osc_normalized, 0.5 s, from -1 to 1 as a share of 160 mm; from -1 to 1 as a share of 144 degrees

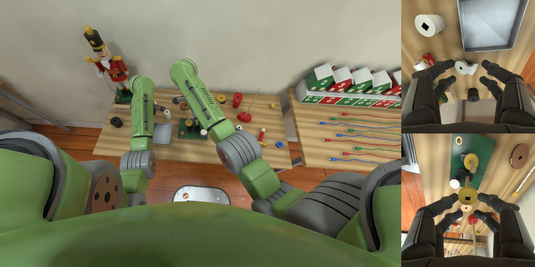R 496 42 194, 6 -20 -98, 97 26 0, 34, tips 19 -25 146, 18 25 146, -18 19 145, -18 -19 145. L 500 321 100, 2 20 -98, -99 11 0, 49, tips 19 32 147, 18 -32 146, -18 -32 147, -18 32 147. Base. Camera 95 7 801, 43 3 -90, 8 -100 0

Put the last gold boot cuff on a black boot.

[-0.003, -0.002, -0.052, 0.000, 0.000, -0.002, 0.71, 0.000, 0.000, 0.000, 0.000, 0.000, 0.000, 0.000, 0.000, 0.000, 0.000, 0.000, 0.000, 0.000, 0.000, 0.000, 0.000, 0.000, 0.000, 0.23, 0.000, 0.000, 0.000, 0.000, 0.000, 0.000, 0.000, 0.000, 0.000, 0.000, 0.000, 0.000, 0.000, 0.000, 0.000]
